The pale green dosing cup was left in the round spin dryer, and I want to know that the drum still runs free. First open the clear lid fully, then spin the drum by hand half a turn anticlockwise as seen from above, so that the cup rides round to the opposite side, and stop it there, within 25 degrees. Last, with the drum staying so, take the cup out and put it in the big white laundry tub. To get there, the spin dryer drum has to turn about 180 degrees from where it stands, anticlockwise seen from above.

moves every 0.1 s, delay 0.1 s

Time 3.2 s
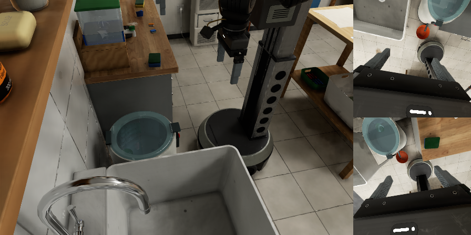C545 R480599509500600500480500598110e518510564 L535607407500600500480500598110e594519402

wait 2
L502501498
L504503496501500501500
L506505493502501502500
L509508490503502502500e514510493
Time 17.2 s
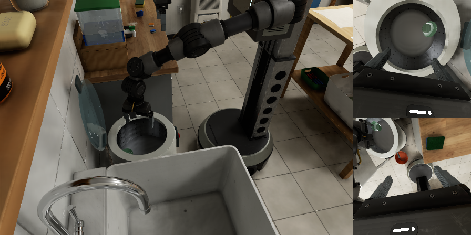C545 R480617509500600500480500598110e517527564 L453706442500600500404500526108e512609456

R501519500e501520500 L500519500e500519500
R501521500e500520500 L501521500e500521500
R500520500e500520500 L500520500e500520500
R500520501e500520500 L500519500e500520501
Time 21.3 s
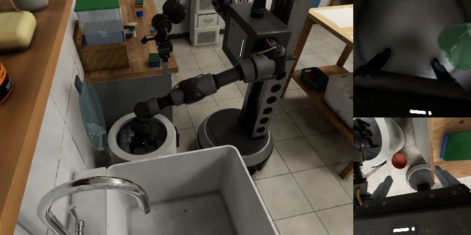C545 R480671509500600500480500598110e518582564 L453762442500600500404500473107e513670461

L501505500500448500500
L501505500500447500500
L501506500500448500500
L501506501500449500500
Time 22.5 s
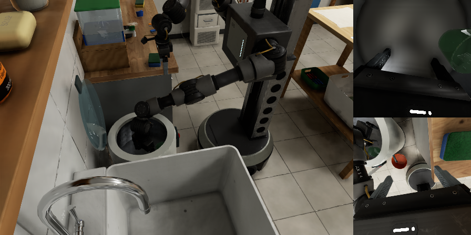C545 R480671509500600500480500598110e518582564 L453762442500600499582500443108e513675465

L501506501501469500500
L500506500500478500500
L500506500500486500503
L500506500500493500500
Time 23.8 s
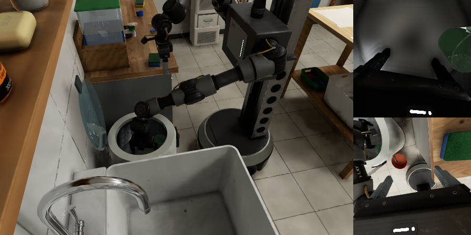C545 R480671509500600500480500598110e518582564 L453762442500600500599500485110e513674464

L503492502500518500500e498476479
L505493503500526500500
L505494504501531500500
L507493505502532499500
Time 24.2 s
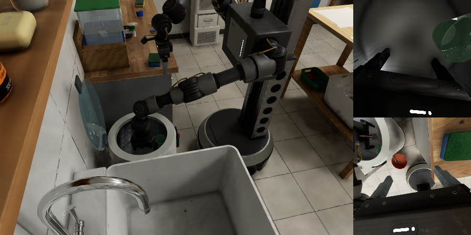C545 R480671509500600500480500598110e518582564 L454759443500600500593500463110e512665457

L510493507503532498490e502487486
L516492510505528495500e502490492
L523493514507523492482e501494495
L529493517509515489500e500497499
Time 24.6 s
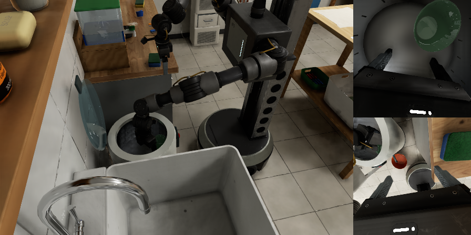C545 R480671509500600500480500598110e518582564 L459756446504600504567500426100e513659450

L532493520510508487494e499499502
L529494518509504487500e498499506
L523495515507503489500e497500508
L514497510504502493500e498500507
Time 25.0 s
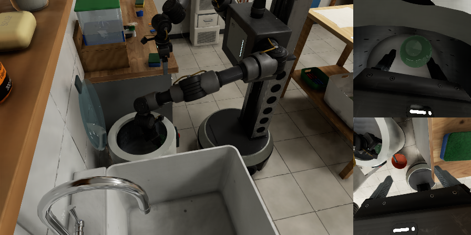C545 R480671509500600500480500598110e518582564 L471753453521597514555500416082e513657450

L508498505502500496477e499501504
hold
hold
hold
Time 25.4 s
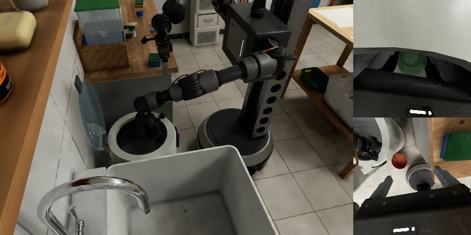C545 R480671509500600500480500598110e518582564 L475752455528594518553500415062e512657452

hold
hold
L496492498
L492482495
L489468493500498500500
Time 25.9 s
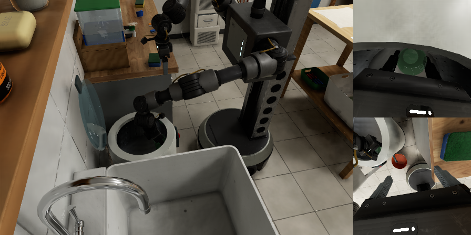C545 R480671508500600500480500598110e518582564 L474750455528594518554500416062e512657452

L489458493500496500500
L492451495500492500500
L497451499500488500500e505462481
L500451501500485500500e509462474
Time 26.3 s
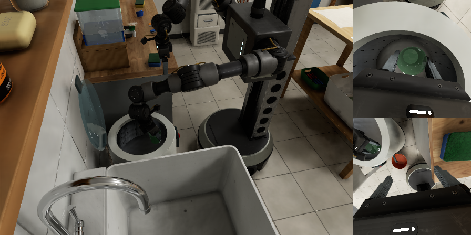C545 R480671509500600500480500598110e518582564 L470733452526594520560500420062e511647452

L500453501501484499500e510463477
L499454501501483499500e512464480
L499455501500483499500e513465483
L500459502500485500500e513470485
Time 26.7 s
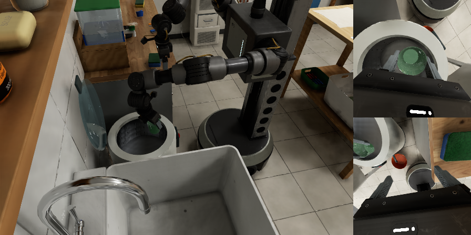C545 R480671509500600500480500598110e518582564 L469713453521594526578500437062e516631443

L500467501500489500500e511474490
L500481500500493500500
hold
hold
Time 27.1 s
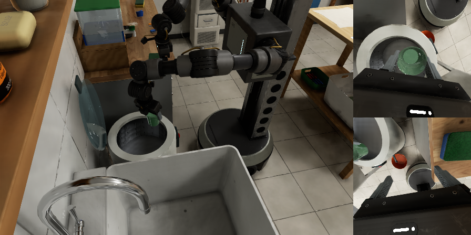C545 R480671509500600500480500598110e518582564 L469702453517594528586500449062e520620438

hold
L503490489500491500500
L507479477500481500500
L511468465501471500500e533483459
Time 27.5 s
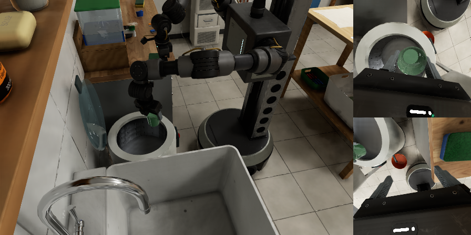C545 R480671509500600500480500598110e518582564 L470699450514594530590500457062e521620436

L513463457501465500500e541478457
L514458454500462500500e546477459
L514458454500461500500e544481465
L513459453500462500500e541482473
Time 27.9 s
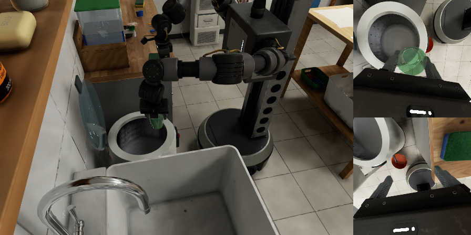C545 R480671508500600500480500598110e518582564 L475683432498594533600500506062e537612418

L514461450500461499500e539484478
L515466448500461499500e537485482
L516471446500460500500e535489483
L517478442500460500500e531495485
